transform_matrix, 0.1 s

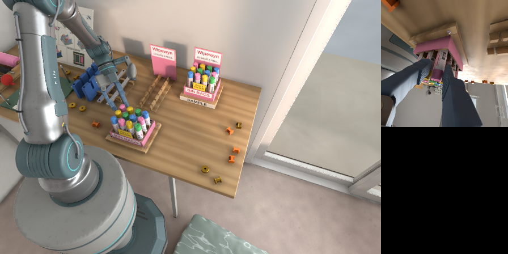R 381 13 104, -44 -57 -69, 78 -62 2, 31. Base. Camera -137 -446 827, 57 18 -80, 33 -94 2
matrix: 0.441 0.783 -0.438 0.381 0.535 -0.622 -0.572 0.013 -0.721 0.018 -0.693 0.104; gripper: 0.031
base: 0.000 0.000 0.000

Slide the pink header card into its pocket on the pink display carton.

matrix: 0.438 0.794 -0.422 0.400 0.560 -0.608 -0.562 0.022 -0.703 0.010 -0.711 0.125
